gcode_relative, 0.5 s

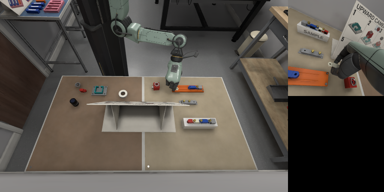R 474 -3 76, 10 5 -99, 36 -93 -1, 5, tips 20 40 149, 21 74 150, 8 54 76, -14 51 68. Base. Camera 610 -483 741, -31 40 -86, 77 64 2

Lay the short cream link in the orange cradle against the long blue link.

G91 G1 X31.9 Y66.7 Z-30.1 A0.5 B-6.3 C13.4 S0.0
